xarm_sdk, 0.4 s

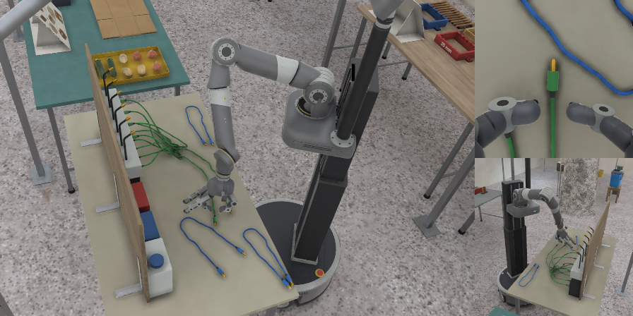R 375 318 844, 6 24 -97, 96 24 12, 26, tips 0 -26 158, 30 125 157, 0 23 160, -30 125 156. Base. Camera 231 1498 2454, 5 -68 -73, -98 -17 9
arm.set_servo_cartesian([374.8, 318.2, 844.3, 173.2, -12.7, 105.6])
arm.set_gripper_position(147)
arm.move_thumb(0.0, -26.3, 157.6)
arm.move_index(30.3, 125.0, 156.5)
arm.move_middle(0.0, 23.3, 160.0)
arm.move_ring(-30.3, 125.1, 156.4)
base.move(0.0, 0.0, 0.0)

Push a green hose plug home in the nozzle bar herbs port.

arm.set_servo_cartesian([374.4, 336.3, 810.4, 173.1, -12.7, 105.6])
arm.set_gripper_position(148)
arm.move_thumb(0.0, -26.1, 157.6)
arm.move_middle(0.0, 23.3, 160.1)
arm.move_ring(-30.3, 125.6, 155.8)
base.move(-0.1, 0.0, 0.0)
